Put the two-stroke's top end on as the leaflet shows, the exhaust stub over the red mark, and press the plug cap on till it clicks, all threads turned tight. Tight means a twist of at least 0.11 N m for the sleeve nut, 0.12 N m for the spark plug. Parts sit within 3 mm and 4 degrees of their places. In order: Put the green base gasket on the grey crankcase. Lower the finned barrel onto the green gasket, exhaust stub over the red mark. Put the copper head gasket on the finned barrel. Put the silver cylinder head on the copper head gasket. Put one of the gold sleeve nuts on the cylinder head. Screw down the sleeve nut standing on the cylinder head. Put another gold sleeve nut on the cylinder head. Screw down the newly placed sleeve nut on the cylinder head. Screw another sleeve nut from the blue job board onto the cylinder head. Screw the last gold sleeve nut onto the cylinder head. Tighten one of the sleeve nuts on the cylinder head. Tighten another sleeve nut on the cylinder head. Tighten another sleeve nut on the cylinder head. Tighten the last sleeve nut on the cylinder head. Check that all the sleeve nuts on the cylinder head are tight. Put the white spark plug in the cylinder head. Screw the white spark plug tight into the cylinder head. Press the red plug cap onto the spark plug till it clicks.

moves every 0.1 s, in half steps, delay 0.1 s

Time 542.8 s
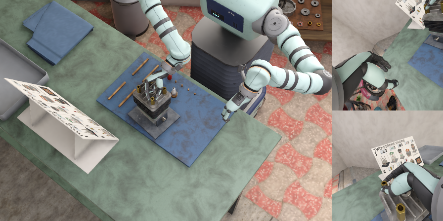C561 R480873469492559420400501510001t510530603i514550606m506538553e474823563 L551862445500600500574500567034t513484604i517437605m504437605e632852474

hold
R498496504500516500500
R500496504500530500500
R500498504500522500500
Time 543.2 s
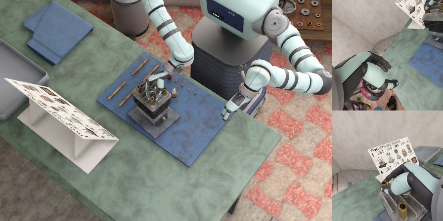C561 R480873469484559421402500520001t510530604i514550606m506538553e480823559 L550862446500600500574500567034t513484604i517437605m504437605e632852474

hold
hold
Rt511528486i506469482
hold
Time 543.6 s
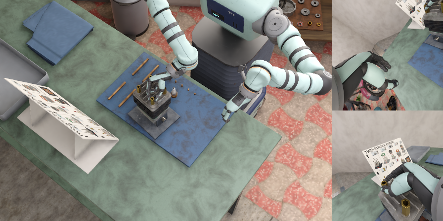C561 R480873469479559422403500526001t510530603i514550606m506538553e481823559 L551862445500600500574500567034t513484604i517437605m504437605e632852474

R500496504500500500500
hold
hold
hold
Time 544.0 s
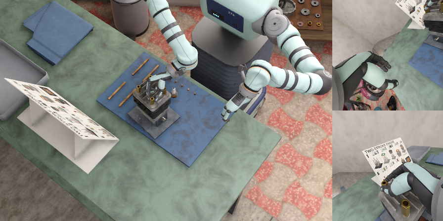C561 R480873469480559422403500526001t511530604i514550606m506538553e481823559 L550862445500600500574500567034t513484604i517437605m504437605e632852474

R500496504500500500500
hold
hold
hold
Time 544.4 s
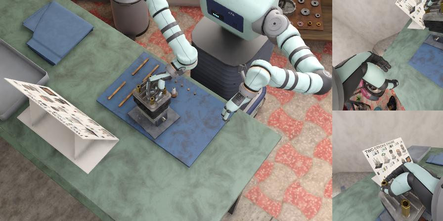C561 R479873469480559422403501525000t512531603i514548605m506538553e480823559 L550862445500600500574500567034t513484604i517437605m504437605e632852474

Rt508522490i505476488
Rt502508497i501491497
Rt499499500i500502500
Rt499498500i500502500
Rt500498500i500502500
Rt500498500i500501500
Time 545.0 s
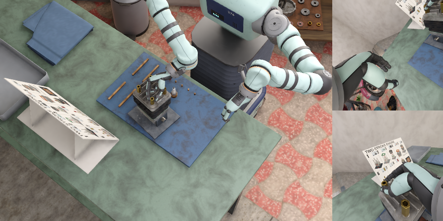C561 R480873469480559422403500525004t511528604i513553606m506538553e481823559 L551862445500600500574500567034t513484604i517437605m504437605e632852474

Rt501495500i500504499m500500501
Rt502492501i500506499m500499504
Rt502494500i500505499m500499503
Rt501497501i500502500m500499506
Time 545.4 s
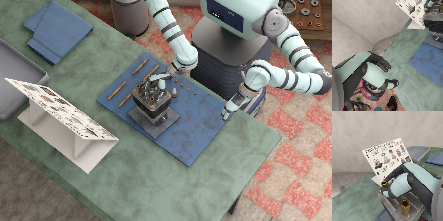C561 R480873469480559422403500526013t512522604i513558605m506537556e481823559 L550862445500600500574500567034t513484604i517437605m504437605e632852474

Rm500500505
Rm500500505
Ri500499500
hold
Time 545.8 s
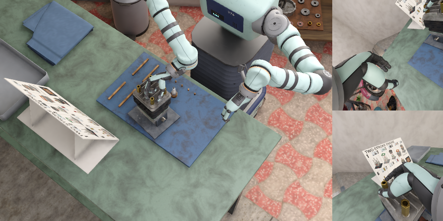C561 R480873469480559422403500526013t512521605i513558605m506536562e481823559 L550862445500600500574500567034t513484604i517437605m504437605e632852474

Rm499500501
R500496504
R500482504500502502500
R500466506
R506462512498490500500
R514464522498478500500
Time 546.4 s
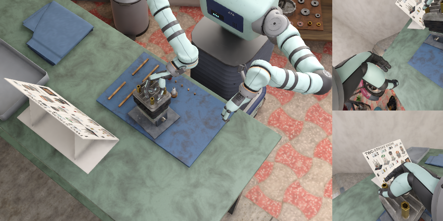C561 R480869469478559422404499526013t512521605i513558605m505536562e482821560 L550862445500600500574500567034t513484604i517437605m504437605e632852474

R520476530500470500500
R522490534500464500500
R524496534498462500500
R524498532500462500500
